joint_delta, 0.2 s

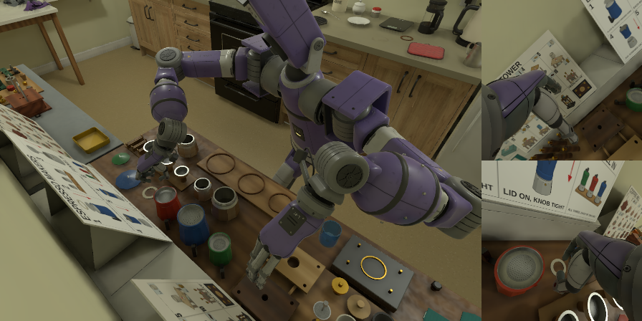R joints 116 47 -105 113 50 -82 103, 522 -184 86, -7 3 -100, 88 -48 -7, 15, tips 17 25 106, 17 66 108, 6 43 74, -10 40 66. L joints 97 82 -42 120 79 -85 36, 458 341 304, 0 0 -100, -100 0 0, 96, tips 15 12 123, 21 -106 124, 4 -106 125, -13 -107 122. Torso joints 414. Base. Camera 677 525 832, -42 -58 -70, -81 59 0

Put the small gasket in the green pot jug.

R475534468507417540511496t501504500i500499500m500500500r500500500 L502500501500500498499500 B500500500
